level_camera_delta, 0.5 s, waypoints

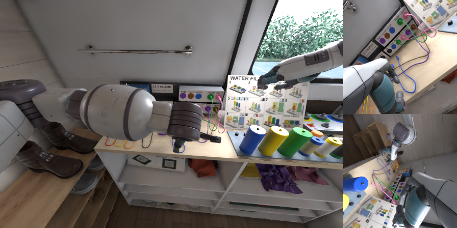R 376 172 417, 6 77 64, -100 1 8, 13, tips 24 35 133, 26 82 135, 8 54 93. L 20 403 339, -20 98 2, -8 1 -100, 13, tips 24 -34 133, 26 -82 135, 9 -54 93. Base. Head 0 35. Camera 455, 0 58 81, 100 0 0

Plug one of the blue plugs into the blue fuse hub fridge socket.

R382597560492512501501t500499500i500500500m500500500 L387436550507558518501t500500500i500500500m500499500 B500500500
